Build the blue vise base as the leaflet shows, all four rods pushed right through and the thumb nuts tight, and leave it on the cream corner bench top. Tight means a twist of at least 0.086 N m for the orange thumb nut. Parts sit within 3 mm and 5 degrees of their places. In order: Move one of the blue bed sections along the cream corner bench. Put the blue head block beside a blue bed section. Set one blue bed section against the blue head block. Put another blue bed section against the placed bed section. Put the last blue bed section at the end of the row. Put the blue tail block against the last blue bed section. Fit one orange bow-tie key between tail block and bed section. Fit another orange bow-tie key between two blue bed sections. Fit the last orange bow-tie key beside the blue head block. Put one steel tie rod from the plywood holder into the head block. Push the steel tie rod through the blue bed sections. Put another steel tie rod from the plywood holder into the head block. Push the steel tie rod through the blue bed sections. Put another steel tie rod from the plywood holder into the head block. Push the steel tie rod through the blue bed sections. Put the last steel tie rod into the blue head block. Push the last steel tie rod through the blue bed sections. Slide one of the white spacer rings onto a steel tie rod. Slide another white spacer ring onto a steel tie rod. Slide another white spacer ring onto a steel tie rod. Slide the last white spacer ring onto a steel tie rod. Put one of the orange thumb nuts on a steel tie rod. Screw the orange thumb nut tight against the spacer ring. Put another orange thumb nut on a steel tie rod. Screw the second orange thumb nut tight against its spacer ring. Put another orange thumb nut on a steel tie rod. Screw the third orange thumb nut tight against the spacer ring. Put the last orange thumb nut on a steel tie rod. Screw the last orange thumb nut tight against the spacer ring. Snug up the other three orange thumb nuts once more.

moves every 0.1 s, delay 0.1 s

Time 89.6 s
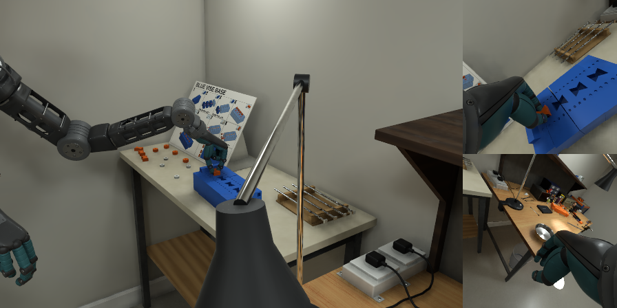C520 R402620413502600504590500456018t515530624i523563626m506563626r490541566e314589357 L486633567496600501410496457000t516464624i516443625m507455563r490457556e378606562

Lt502479491i503520491
Lt502478491i503521491
Lt501484495i502514495
Lt501487496i502512496
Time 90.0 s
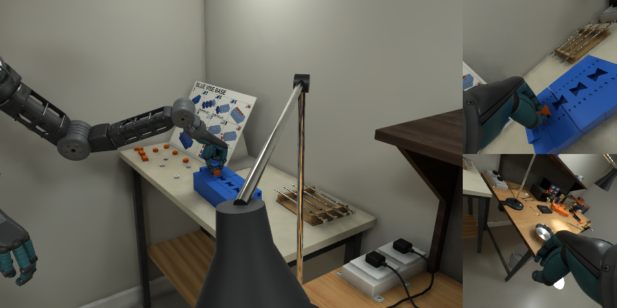C520 R402620413502600504590500456018t515530624i523563626m506563626r490541566e314589357 L487633567496600501410496457000t516463624i517444625m507455563r490457556e379606562

Lt502483494i502516494
Lt503481492i504518492
Lt502485494i502515494
Lt500495499i499505498
